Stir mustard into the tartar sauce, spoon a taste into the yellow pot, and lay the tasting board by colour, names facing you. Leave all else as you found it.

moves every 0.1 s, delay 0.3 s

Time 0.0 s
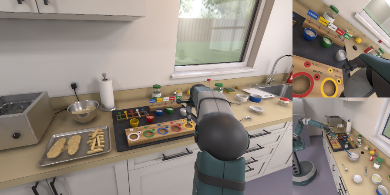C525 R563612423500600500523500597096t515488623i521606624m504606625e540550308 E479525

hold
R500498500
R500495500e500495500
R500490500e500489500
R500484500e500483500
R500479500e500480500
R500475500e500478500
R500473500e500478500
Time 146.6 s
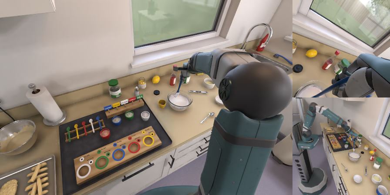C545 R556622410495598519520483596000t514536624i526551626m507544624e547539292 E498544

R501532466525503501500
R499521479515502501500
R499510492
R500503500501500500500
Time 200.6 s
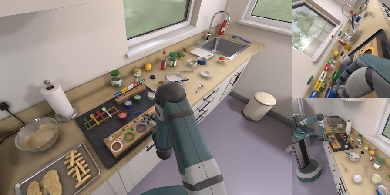C545 R500666380420491559557519580000t515539624i516555625m506543570e521581334 E498544

Rt500478503i499527503m499504525
Rt500464502i503542501m499528545
Rt501460498i504538498m498552542
Rt501470496i506529495m500551525
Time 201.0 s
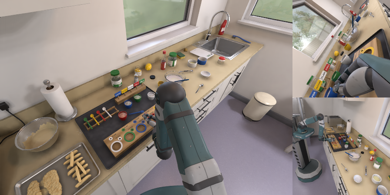C545 R500667380420491559557519580000t515540625i517554626m506543575e521581334 E498544

Rt500479496i505516497m502532507
Ri504510497m502517500
Rm501510499
hold
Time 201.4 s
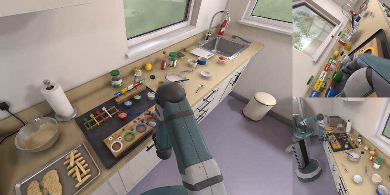C545 R500667380420491559557519580077t516499626i520596627m504587625e521581334 E498544

Rm500503500
hold
hold
R496499501496499498500t500506501i500496501m500496500
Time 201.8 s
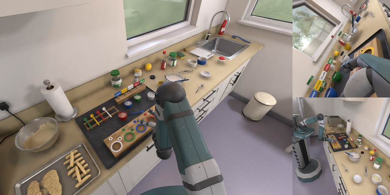C545 R500667380420491559557519580096t515488623i524605624m506605625e521581334 E498544

R490498503491498495500t500516501i500484501m500488500
R480497507483496491500t500515501m500488500
R472496510477494486500t500512500i500488500m500488500
R465495513472492483500t500512500i500489500m500488500
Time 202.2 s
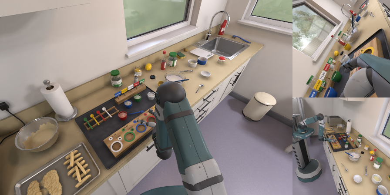C545 R499667380420493559557520580096t515489623i524605624m506605625e521580333 E498544

R459495515470490481500t500513500i500488500m500488500
R455495517470489480500t500513500i500488500m500488500
R453496518470488479500t500511500i500488500m500488500
R452497519470487479500t500509500i500488500m500488500
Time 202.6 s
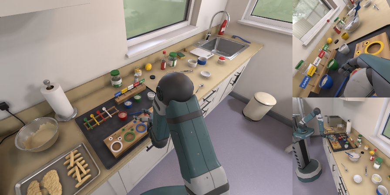C545 R488666384417523551555533576067t515507624i524587625m506590625e521561320 E498544

R452498519471487479500t500509500i500488500m500488500
R452499518472487480500t500510500i500489500m500488500
R453500518473488481500t500509500i500494500m500490500
R458501516476489484500t500504500i500497500m500495500
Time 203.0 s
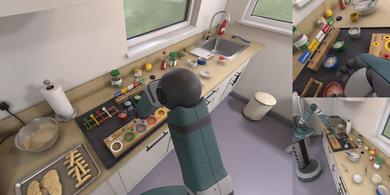C545 R469666391423560520555548568037t515521625i524571626m506575625e519553310 E498544

R465503515480491486500i500499500m500499500
R472506513484493489500t500503499i499497499m500498499
R478512512488495492500t500502500i500499500m500499500
R484516512492497495500t500505498i500497499m500497499
